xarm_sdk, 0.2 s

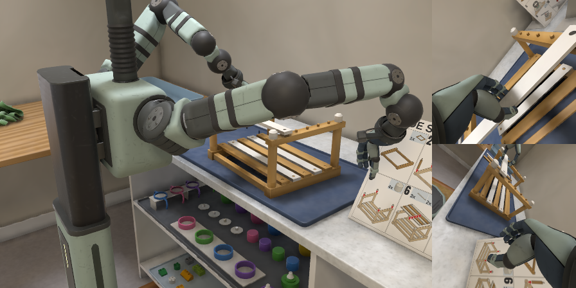R 468 -453 174, -1 1 -100, 43 90 1, 42, tips 13 12 105, 18 66 105, 3 66 105, -11 67 102. L 431 -30 201, 0 -5 -100, -100 0 0, 25, tips 13 -20 104, 18 -58 105, 3 -58 104, -11 -59 102. Base. Camera -333 -1079 634, 48 79 -38, 85 -53 -2
right.set_servo_cartesian([468.2, -452.8, 174.4, 179.7, -0.5, 154.6])
right.set_gripper_position(438)
right.move_thumb(13.1, 12.2, 104.7)
right.move_index(17.7, 66.4, 105.3)
right.move_middle(3.3, 66.3, 105.3)
right.move_ring(-10.8, 66.7, 102.4)
left.set_servo_cartesian([431.4, -30.5, 200.9, -179.8, -2.8, -90.2])
left.set_gripper_position(269)
left.move_thumb(12.8, -20.1, 104.4)
left.move_index(17.7, -57.9, 104.8)
left.move_middle(3.2, -58.5, 104.5)
left.move_ring(-10.6, -58.5, 101.9)
base.move(0.0, 0.0, 0.0)

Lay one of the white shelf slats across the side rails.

right.set_servo_cartesian([468.1, -452.9, 174.4, 179.7, -0.5, 154.6])
right.set_gripper_position(442)
right.move_index(17.7, 66.5, 105.3)
right.move_middle(3.4, 66.1, 104.6)
right.move_ring(-10.8, 66.9, 102.4)
left.set_servo_cartesian([431.5, -30.3, 198.3, -179.9, -1.8, -90.2])
left.set_gripper_position(111)
left.move_thumb(14.1, -34.0, 101.3)
left.move_index(17.5, -50.9, 103.2)
left.move_middle(3.4, -54.9, 103.5)
left.move_ring(-10.4, -56.3, 101.5)
